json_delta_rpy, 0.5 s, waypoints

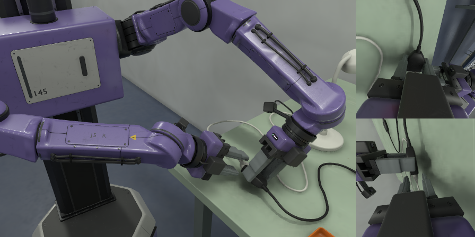R 520 295 49, 9 85 -53, -5 -52 -85, 34. L 568 315 40, -19 -50 -84, -9 -85 53, 41. Camera 928 -80 536, -73 39 -56, 48 88 -1

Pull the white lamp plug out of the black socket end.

{"right": {"position": {"x": 1.3, "y": 15.3, "z": -10.5}, "rotation": {"roll": 0.1, "pitch": 0.0, "yaw": -0.1}}, "left": {"position": {"x": -0.1, "y": 0.0, "z": 0.2}, "rotation": {"roll": -0.1, "pitch": 0.0, "yaw": 0.0}, "grip": 0.01}}
